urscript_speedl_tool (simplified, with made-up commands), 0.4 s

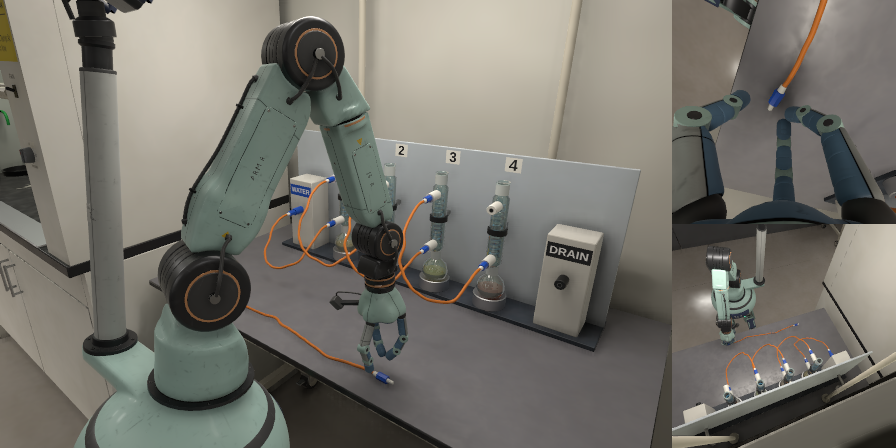R 92 569 755, 7 100 -5, 64 -1 77, 31, tips 0 -51 147, 9 5 147, -9 5 147. Base. Camera 629, 0 35 94, 100 1 0

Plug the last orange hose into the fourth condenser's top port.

speedl(in_tool([0.002, 0.000, 0.020, 0.00, 0.00, 0.02]), a=5)
rq_move(218)
set_thumb([0.000, 0.013, 0.000])
set_index([-0.013, -0.005, 0.000])
set_middle([0.012, -0.008, 0.000])
set_base([0.000, 0.000, 0.000])
